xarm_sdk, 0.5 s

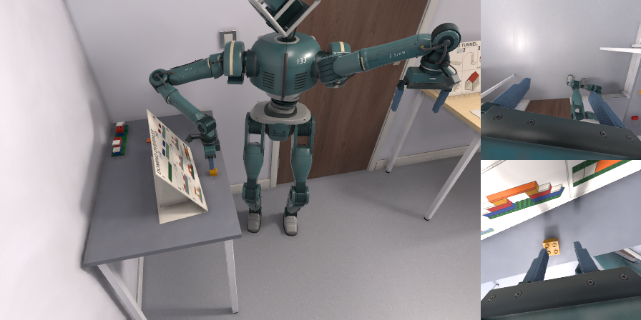R 295 -303 51, -1 -1 -100, -97 -25 1, 49. L 424 391 448, 0 0 -100, 0 -100 0, 110. Base. Camera 1250 -46 947, -74 -10 -67, -11 99 -3
right.set_servo_cartesian([295.0, -303.1, 51.2, 179.4, -0.2, -75.6])
right.set_gripper_position(377)
left.set_servo_cartesian([424.1, 391.1, 448.3, -180.0, 0.0, 0.0])
left.set_gripper_position(850)
base.move(0.0, 0.0, 0.0)

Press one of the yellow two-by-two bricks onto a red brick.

right.set_servo_cartesian([310.6, -292.6, 47.4, 179.6, -0.2, -79.6])
left.set_servo_cartesian([423.7, 391.0, 448.4, -180.0, 0.0, 0.0])
base.move(0.1, 0.0, 0.0)
